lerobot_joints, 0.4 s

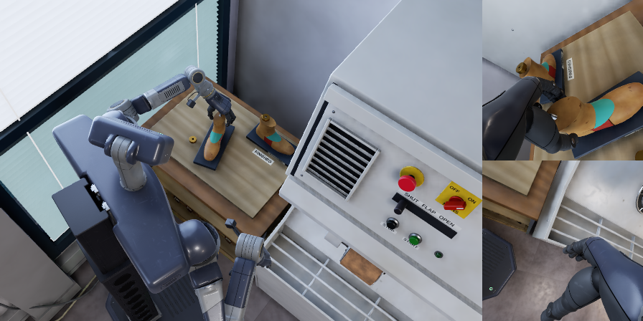R joints 102 69 -83 144 75 -101 38, 223 -270 238, -42 0 -91, 91 0 -42, 96, tips 15 -12 123, 21 106 124, 4 106 125, -13 107 122, -28 104 102. L joints 62 54 -68 74 80 -76 -56, 522 301 137, -1 0 -100, -55 83 1, 56, tips 15 -11 124, 24 -82 125, 7 -82 125, -10 -40 66, -21 -39 59. Torso joints 585. Base. Camera -112 -570 1666, 33 38 -86, 81 -59 6
{"right_j1.pos": 102.0, "right_j2.pos": 68.9, "right_j3.pos": -83.3, "right_j4.pos": 144.2, "right_j5.pos": 74.7, "right_j6.pos": -101.4, "right_j7.pos": 37.6, "right_grip.pos": 100, "right_thumb_x.pos": 14.9, "right_thumb_y.pos": -12.0, "right_thumb_z.pos": 123.1, "right_index_x.pos": 21.1, "right_index_y.pos": 105.7, "right_index_z.pos": 124.2, "right_middle_x.pos": 3.9, "right_middle_y.pos": 106.3, "right_middle_z.pos": 125.3, "right_ring_x.pos": -12.5, "right_ring_y.pos": 106.7, "right_ring_z.pos": 121.6, "right_little_x.pos": -28.2, "right_little_y.pos": 104.4, "right_little_z.pos": 102.2, "left_j1.pos": 61.8, "left_j2.pos": 54.3, "left_j3.pos": -68.2, "left_j4.pos": 73.7, "left_j5.pos": 79.7, "left_j6.pos": -76.0, "left_j7.pos": -56.0, "left_grip.pos": 58, "left_thumb_x.pos": 15.1, "left_thumb_y.pos": -11.3, "left_thumb_z.pos": 124.4, "left_index_x.pos": 23.8, "left_index_y.pos": -81.8, "left_index_z.pos": 125.1, "left_middle_x.pos": 6.9, "left_middle_y.pos": -82.1, "left_middle_z.pos": 125.0, "left_ring_x.pos": -9.9, "left_ring_y.pos": -40.1, "left_ring_z.pos": 65.6, "left_little_x.pos": -21.2, "left_little_y.pos": -39.2, "left_little_z.pos": 59.1, "t1.pos": 584.9, "forward.pos": 0.0, "left.pos": 0.0, "turn_left.pos": 0.0}

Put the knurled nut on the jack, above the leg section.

{"right_j1.pos": 102.1, "right_j2.pos": 68.9, "right_j3.pos": -83.4, "right_j4.pos": 144.2, "right_j5.pos": 74.6, "right_j6.pos": -101.3, "right_j7.pos": 37.5, "right_grip.pos": 100, "right_thumb_x.pos": 14.9, "right_thumb_y.pos": -12.0, "right_thumb_z.pos": 123.1, "right_index_x.pos": 21.1, "right_index_y.pos": 105.6, "right_index_z.pos": 124.2, "right_middle_x.pos": 3.9, "right_middle_y.pos": 106.3, "right_middle_z.pos": 125.3, "right_ring_x.pos": -12.6, "right_ring_y.pos": 106.7, "right_ring_z.pos": 121.6, "right_little_x.pos": -28.2, "right_little_y.pos": 104.3, "right_little_z.pos": 102.2, "left_j1.pos": 62.1, "left_j2.pos": 56.7, "left_j3.pos": -68.1, "left_j4.pos": 74.6, "left_j5.pos": 82.2, "left_j6.pos": -78.1, "left_j7.pos": -56.2, "left_grip.pos": 58, "left_thumb_x.pos": 15.2, "left_thumb_y.pos": -10.5, "left_thumb_z.pos": 124.4, "left_index_x.pos": 23.8, "left_index_y.pos": -82.0, "left_index_z.pos": 125.1, "left_middle_x.pos": 6.8, "left_middle_y.pos": -82.3, "left_middle_z.pos": 125.1, "left_ring_x.pos": -9.9, "left_ring_y.pos": -40.2, "left_ring_z.pos": 66.1, "left_little_x.pos": -21.5, "left_little_y.pos": -39.2, "left_little_z.pos": 58.7, "t1.pos": 585.3, "forward.pos": 0.0, "left.pos": 0.0, "turn_left.pos": 0.0}
